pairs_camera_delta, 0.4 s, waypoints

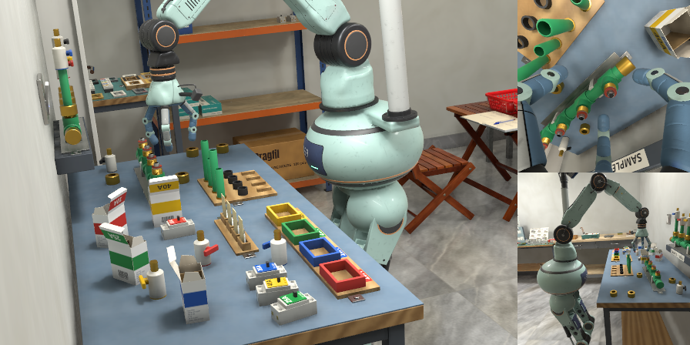R -213 -78 1666, 7 95 30, -85 22 -48, 85, tips 0 -56 147, 41 24 147, -41 24 147. Base. Camera 574, -8 -95 -30

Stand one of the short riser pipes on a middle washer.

position x=+22 y=+0 z=-4 rotation rx=-0.5 ry=-6.9 rz=-2.5 grip=-35 thumb thumb_x=+0 thumb_y=+17 thumb_z=+0 index index_x=-17 index_y=-9 index_z=+0 middle middle_x=+17 middle_y=-10 middle_z=+0
